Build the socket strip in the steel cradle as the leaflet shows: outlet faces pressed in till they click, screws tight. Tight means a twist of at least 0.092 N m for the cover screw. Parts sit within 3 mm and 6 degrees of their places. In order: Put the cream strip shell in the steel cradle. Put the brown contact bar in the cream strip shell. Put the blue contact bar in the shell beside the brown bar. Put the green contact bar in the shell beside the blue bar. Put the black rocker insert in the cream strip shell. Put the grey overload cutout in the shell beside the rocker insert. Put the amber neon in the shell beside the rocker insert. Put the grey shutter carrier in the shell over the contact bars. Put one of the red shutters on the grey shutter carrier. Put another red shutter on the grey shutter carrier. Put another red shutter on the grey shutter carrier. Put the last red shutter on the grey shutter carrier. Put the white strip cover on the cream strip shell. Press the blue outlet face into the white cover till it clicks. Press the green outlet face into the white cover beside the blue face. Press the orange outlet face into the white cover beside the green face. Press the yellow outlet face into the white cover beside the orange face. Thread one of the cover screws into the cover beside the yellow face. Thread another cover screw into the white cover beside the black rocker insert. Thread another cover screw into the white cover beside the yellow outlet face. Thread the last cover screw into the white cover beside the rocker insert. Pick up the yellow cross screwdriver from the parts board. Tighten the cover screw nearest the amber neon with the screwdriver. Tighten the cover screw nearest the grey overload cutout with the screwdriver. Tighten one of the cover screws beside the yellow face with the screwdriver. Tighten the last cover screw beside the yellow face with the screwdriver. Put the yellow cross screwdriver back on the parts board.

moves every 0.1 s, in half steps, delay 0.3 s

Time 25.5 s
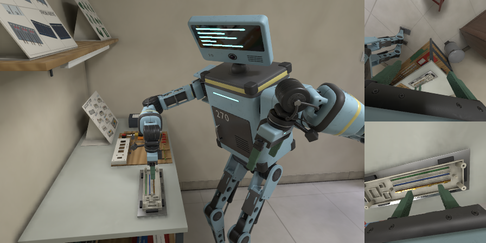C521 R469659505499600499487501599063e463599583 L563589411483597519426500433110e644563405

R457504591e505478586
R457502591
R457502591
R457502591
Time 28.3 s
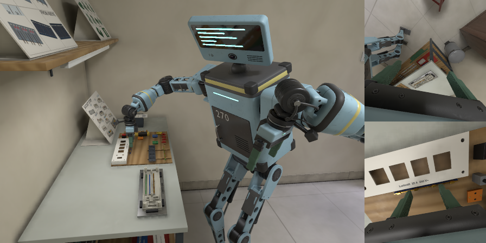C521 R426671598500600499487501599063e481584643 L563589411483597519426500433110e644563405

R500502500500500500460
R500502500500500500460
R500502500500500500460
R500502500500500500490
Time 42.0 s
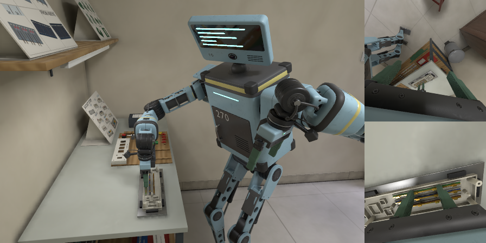C521 R463670498499600500487500599054e466605575 L563589411483597519426500433110e644563405

R500502500500500500506
hold
hold
R500498500
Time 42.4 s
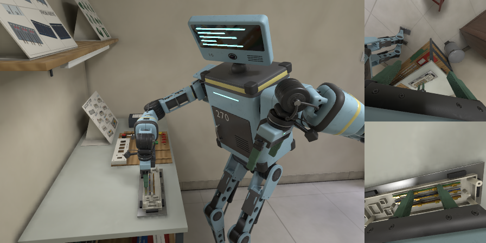C521 R463670498499600499487501599060e466605576 L563589411483597519426500433110e644563405

R500482500
R496464502
R490450515500494500500
R486448537500486500477
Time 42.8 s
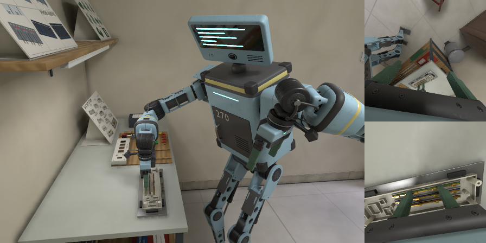C521 R463669498499600499487500599060e466605576 L563589411483597519426500433110e644563405

R473466563500478500500
R465492585501472498500
R460502594501468498500
R460502594500466500500
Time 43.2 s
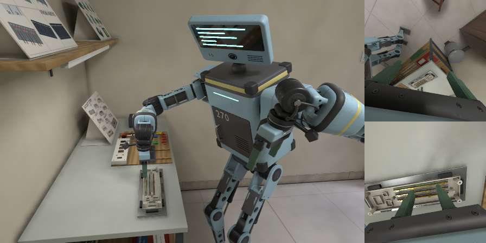C521 R459659506499600499477500597037e463600584 L563589411483597519426500433110e644563405

R462502592500468500500e504476585
R462504592500468500500e509474582
R460502594500468500500
R460500594500468500500
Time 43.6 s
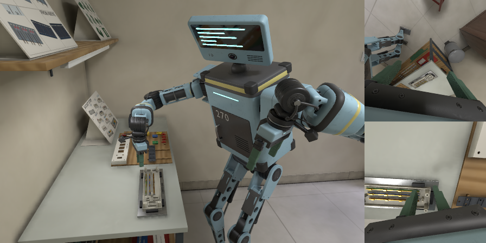C521 R451659527499600499454500589037e463595604 L563589411483597519426500433110e644563405

R462502592501468498500
R462502592500468500500
R460502594500466500500
R459502593500466500500
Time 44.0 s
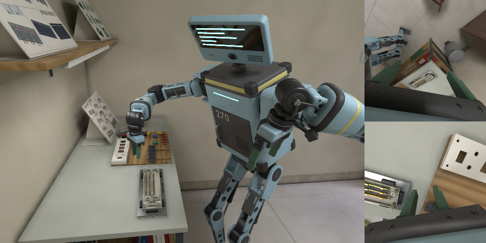C521 R442660548499600499433500575037e467591620 L563589411483597519426500433110e644563405

R460502591500468500500
R462502592500468500500
R462502592500468500500
R460502594502468501500
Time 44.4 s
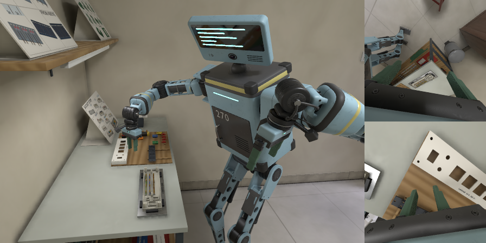C521 R433660568499600499417500555037e473586633 L563589411483597519426500433110e644563405

R460502594502466501500
R462502592500466500500
R462502592500468500500
R460500591500468500500
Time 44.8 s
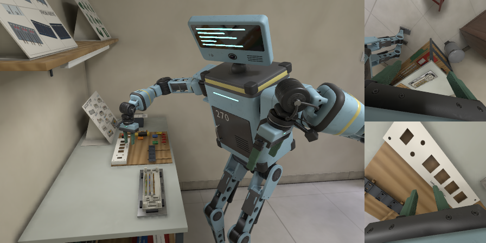C521 R424661589499600499406499533037e479583641 L563589411483597519426500433110e644563405

R460502591500468500500
R462502592500468500500
R464502586500468500500e497496497
R466502578500472500500
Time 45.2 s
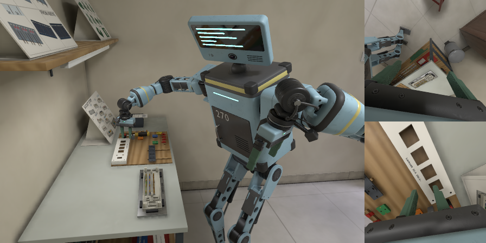C521 R415661610499600499400499509037e481582644 L563589411483597519426500433110e644563405

R474500558502478501500
R484502539502486501500
R492500519500492500500
hold
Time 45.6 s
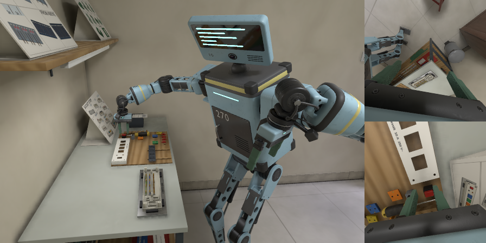C521 R408662627499600499401499488037e480582643 L563589411483597519426500433110e644563405

hold
R501512498502504501500
R501524498502506501500
R500532497500504500500
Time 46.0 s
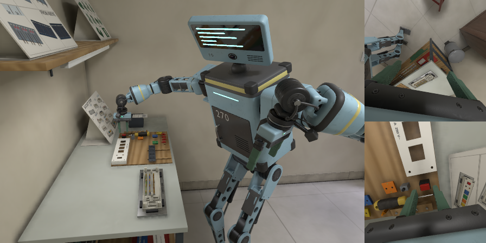C521 R407662629500600499401499485037e480582642 L563589411483597519426500433110e644563405

R498536499
R500530497
R502520501
R500510500
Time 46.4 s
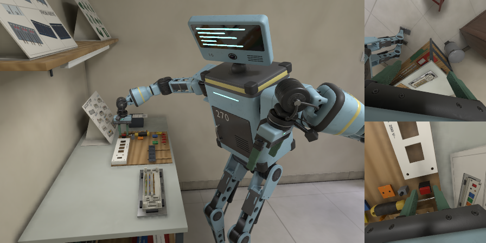C521 R407668629499600499401499487037e478585640 L563589411483597519426500433110e644563405

R500504500
hold
R500500500500500500463
hold
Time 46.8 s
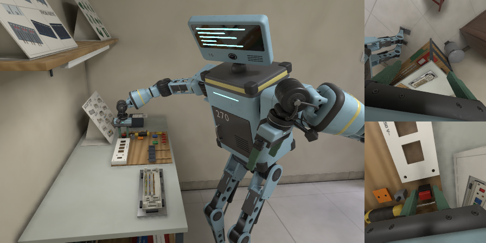C521 R407671629499600499401499487037e478586639 L563589411483597519426500433110e644563405

hold
hold
hold
hold
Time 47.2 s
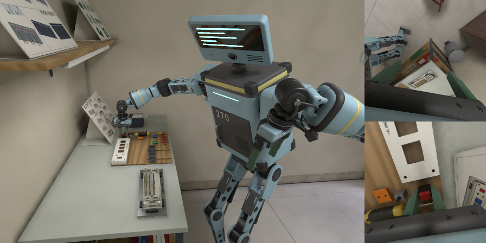C521 R407671629499600499401499487028e478586639 L563589411483597519426500433110e644563405

R500480500
R500456500
R500430500
R505416494
R514422467
R523442439502500501500
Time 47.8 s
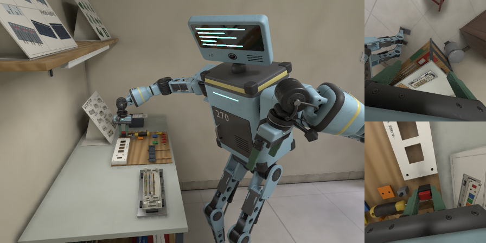C521 R407662629499600499401499487028e480583642 L563589411483597519426500433110e644563405

R532470418
R537490406
R538500402502500501500
R538502402
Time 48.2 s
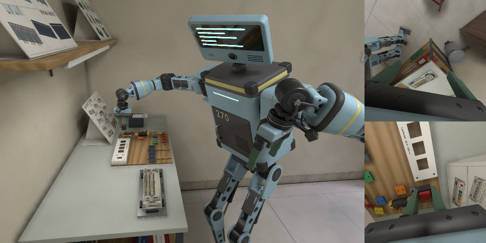C521 R412649617498600500401498488028e483578646 L563589411483597519426500433110e644563405

R539502403502500501500e482504481
R539502403e477506474
R538500402e475510470
R538502402502500501500e472514465
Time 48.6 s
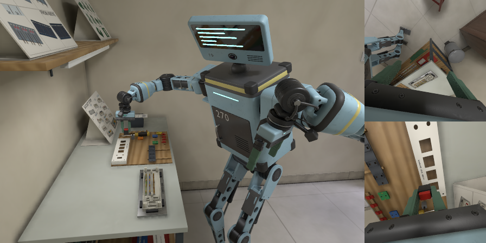C521 R420649595497600501401497488028e480579644 L563589411483597519426500433110e644563405

R538500402
R539500403502500501500
R538500402
R538502402502498501500
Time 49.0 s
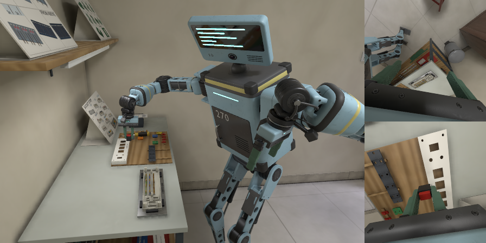C521 R429649573496600502401496488028e474582636 L563589411484597519426500433110e644563405

R539500403
R539500403502500501500
R538500402e473512422
R538500402502500501500e474508417
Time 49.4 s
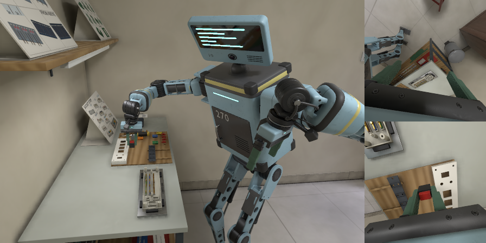C521 R438649551495600503401495487028e467586622 L563589411483597519426500433110e644563405

R538500402
R539504403502500501500
R538498402500500503500
R539500403
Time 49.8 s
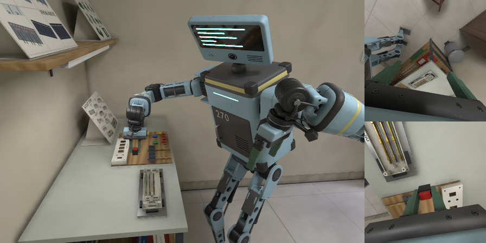C521 R447650530494600505401495487028e462589604 L563589411484597519426500433110e644563405

R539500403500500503500
R538500402
R538500402502498501500
R539500403
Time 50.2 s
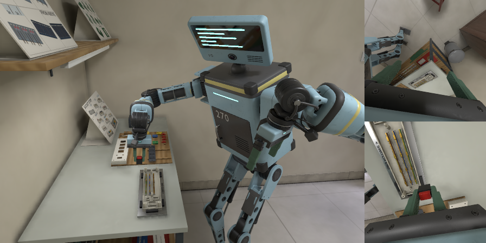C521 R455649508493600505401493487028e461592583 L563589411483597519426500433110e644563405

R539500403502500501500
R538500402
R538502402500500503500
R538508408
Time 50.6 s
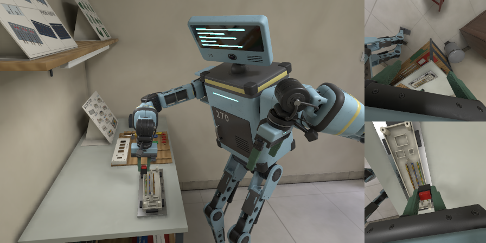C521 R464649486492599507401493487028e465593560 L563589411484597519426500433110e644563405

R530520427
R521534448
R512548469
R505554484
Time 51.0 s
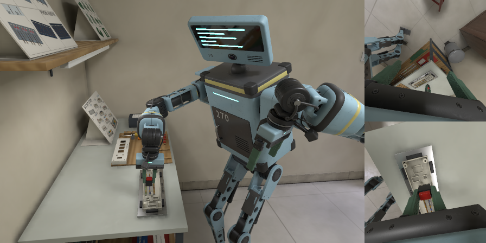C521 R472651467491599508401492487028e476592540 L563589410483597519426500433110e644563405

R502548494
R501540498502500501500
R500522500
hold
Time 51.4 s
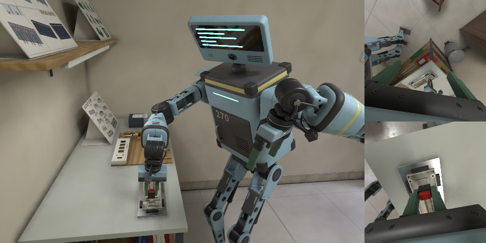C521 R474662462491599507401492487028e482597535 L563589411483597519426500433110e644563405

hold
R499504502499500502500
R499510502
R499512502
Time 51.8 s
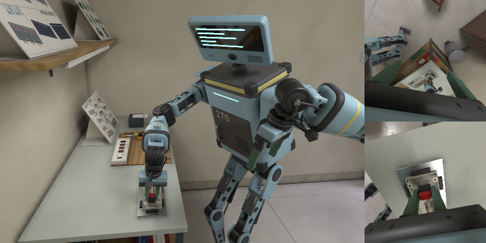C521 R474665462490599508401491486028e483598534 L563589411483597519426500433110e644563405

R500510500
R504506498
R507502495498498499500
R504504498492498491500
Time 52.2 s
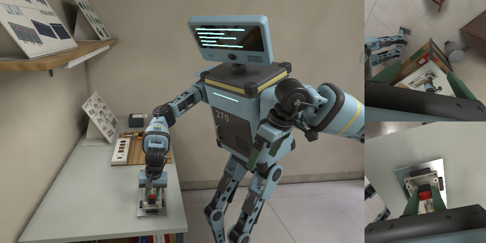C521 R474667462489599507401491487028e483599534 L563589411483597519426500433110e644563405

R500506500484500485500
R497510500487500487500
R497510500493500492500
hold
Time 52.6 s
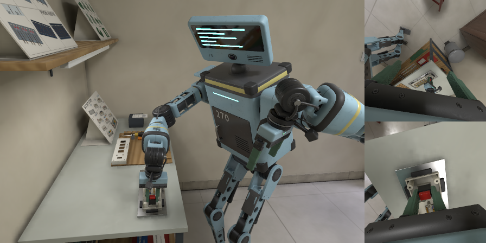C521 R474668462495600502401495486028e481600538 L563589411483597519426500433110e644563405

hold
hold
R500502500499500502510
R500502500500500500506
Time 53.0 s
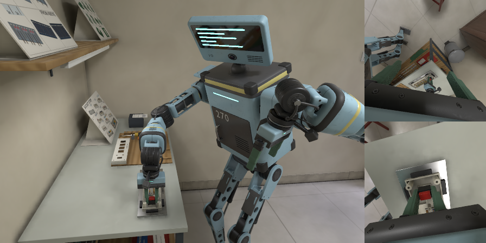C521 R474669462499600499401499487028e480601539 L563589411483597519426500433110e644563405

hold
hold
R497496500
R497480500
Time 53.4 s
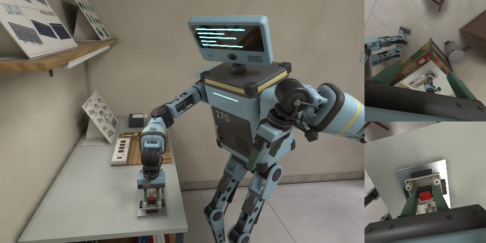C521 R474669462499600499401499487034e480602539 L563589411483597519426500433110e644563405

R499462504
R493454525
R484458551500500500495
R474476580
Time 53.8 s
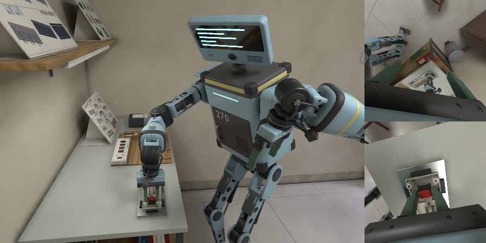C521 R474665462499600499401498487034e479600540 L563589411483597519426500433110e644563405

R470494594
R470502601
R470502601
R470502601
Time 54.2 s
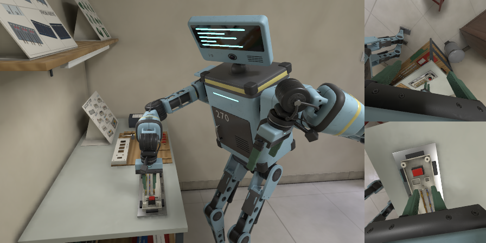C521 R469659478498600498401498487029e469598557 L563589411483597519426500433110e644563405

R469502603
R467504602503498500500
R468504600
R470502601
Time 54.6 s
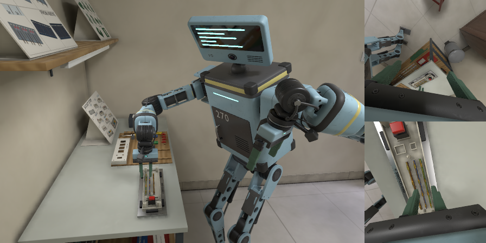C521 R462659501499600498401498487029e463598579 L563589411483597519426500433110e644563405

R470500601
R470502601
R468502600
R468502600500500500500
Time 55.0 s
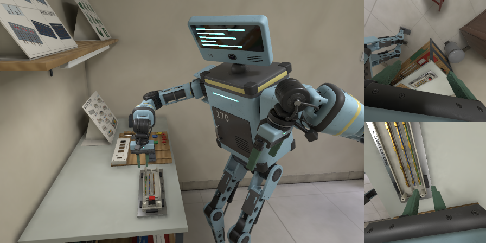C521 R455660524498600499401498486029e463596601 L563589411483597519426500433110e644563405

R470502601
R470502601500498500500
R468500600
R470502601
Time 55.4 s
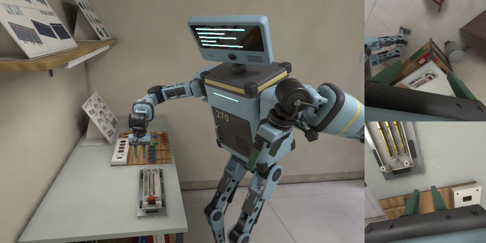C521 R448661546499600499401498486029e468591621 L563589411483597519426500433110e644563405

R470502601
R468502600
R468502600
R468500600
